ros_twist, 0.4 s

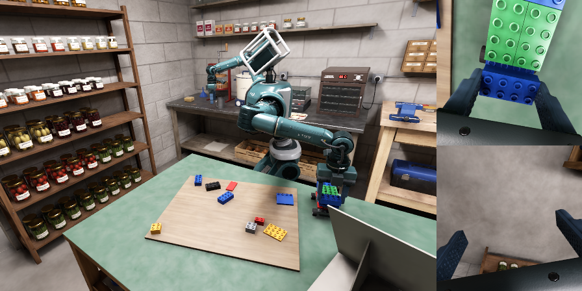R 396 -309 218, 0 0 -100, 0 100 0, 110. L -145 626 91, 1 -1 -100, -98 18 -1, 63. Base. Camera 136 1304 597, 13 -90 -41, -99 -13 -5

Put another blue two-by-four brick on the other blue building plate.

right_twist: {linear: {x: 0.000, y: 0.000, z: 0.000}, angular: {x: 0.00, y: 0.00, z: 0.00}}
right_gripper: {position: 0.110}
left_twist: {linear: {x: -0.001, y: -0.017, z: -0.007}, angular: {x: 0.02, y: -0.02, z: 0.00}}
left_gripper: {position: 0.052}
cmd_vel: {linear: {x: 0.000, y: 0.000}, angular: {z: 0.000}}
